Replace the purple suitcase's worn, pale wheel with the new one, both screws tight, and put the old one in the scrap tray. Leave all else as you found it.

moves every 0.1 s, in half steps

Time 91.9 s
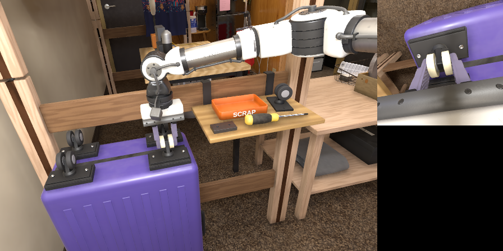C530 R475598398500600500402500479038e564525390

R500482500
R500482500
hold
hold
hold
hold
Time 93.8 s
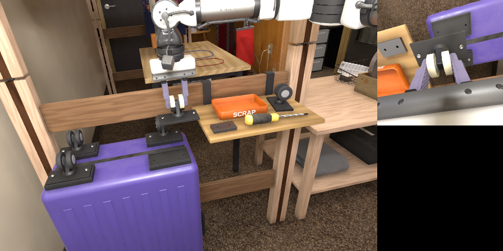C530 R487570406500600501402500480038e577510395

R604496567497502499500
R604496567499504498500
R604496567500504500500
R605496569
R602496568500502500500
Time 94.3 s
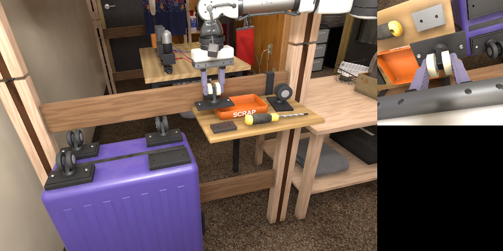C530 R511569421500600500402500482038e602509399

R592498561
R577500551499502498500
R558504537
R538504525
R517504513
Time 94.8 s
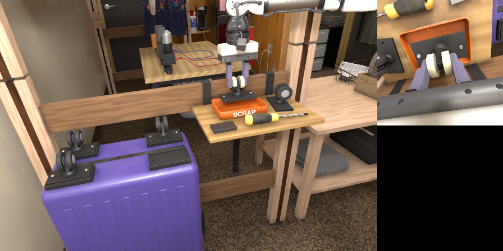C530 R532569435500600500401500483038e615509399

hold
hold
R499498498
R499502498
R500522500
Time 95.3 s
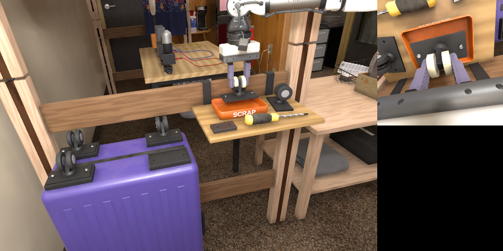C530 R533569435500600500401500483038e616510399

R500544500
R500552500
R500544500
R500532500
R500518500
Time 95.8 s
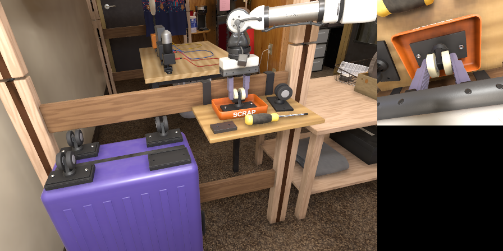C530 R533580435500600500401500483038e615515399

R500508500
hold
hold
R500502500500500500516
hold
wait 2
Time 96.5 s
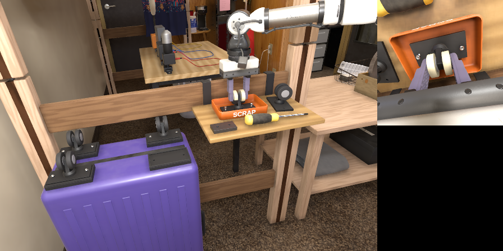C530 R533581435500600500401500483046e616515399

R500502500
hold
hold
hold
R503462501500502500500
R507428502500510500500
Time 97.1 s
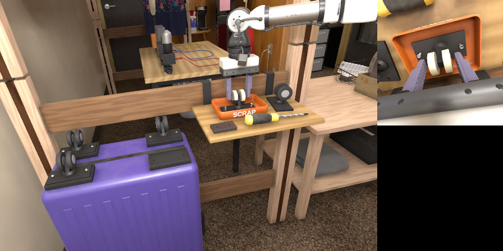C530 R533577436500600500401500484054e616514399

R525420504500534500500
R548444509500562500500
R572472513500592500500
R588492516500612500500
R595502515500622500500e574496482
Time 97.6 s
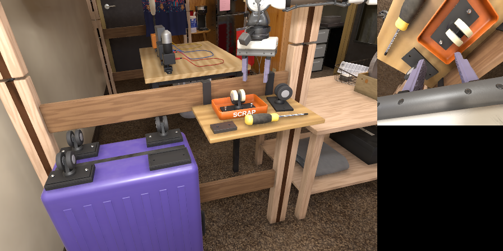C530 R549567438500600500415500552054e627506396

R595504515499624498500e569496480
R590506515499622498500e564492477
R586510514500614500500
R566508513502588499500
R545508507499560498500
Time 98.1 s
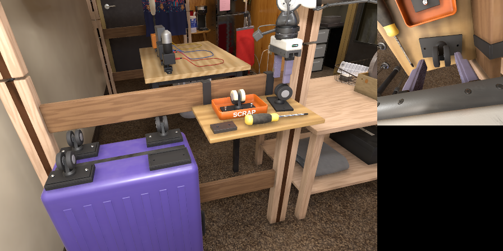C530 R568569441500600500486500599054e643505390

R520506503499530498500
hold
hold
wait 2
R500528500
R500554500
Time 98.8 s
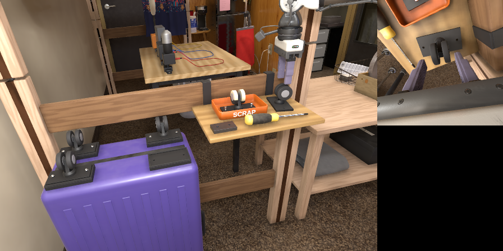C530 R571571442500600500499500600054e645505390

R500564500
R500552500
R502532499501502502500
hold
hold
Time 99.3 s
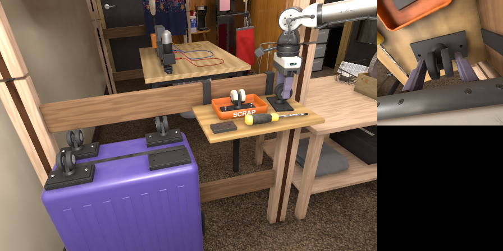C530 R571582442500600500500500600054e645511390

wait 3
R500500500500500500460
R500500500500500500460
R500500500500500500460
hold
R500500500500500500460
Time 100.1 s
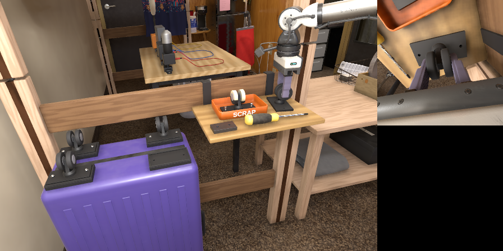C530 R571582442500600500500500600038e645511390

R500500500500500500490
R500484500500500500490
R500454500500500500490
R498420501
R498396501499498498500
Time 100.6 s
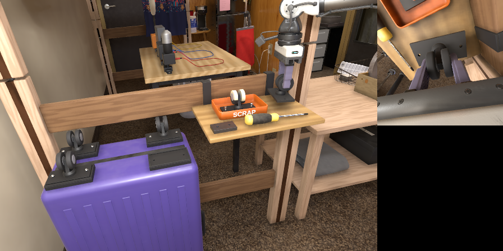C530 R571571442500600500500500600038e645506390

R485398493499490498500
R462422482500478500500
R432456469500464500500
R404486457500450500500
R386502447498440501500
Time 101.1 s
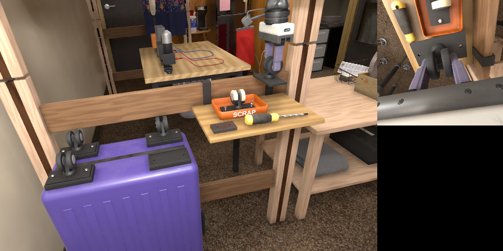C530 R555557435500600500471500596038e637499392

R381510444498438501500
R381508446500438500500
R383508446501436502500
R383508446501436502500
R383510444501436502500
